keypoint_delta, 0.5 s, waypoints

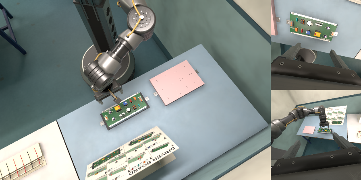R -443 425 587, 68 56 -47, -61 9 -79, 110. L -182 866 299, 0 100 0, -88 0 -48, 100. Camera 1037, -7 93 36, 100 7 0

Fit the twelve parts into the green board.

done
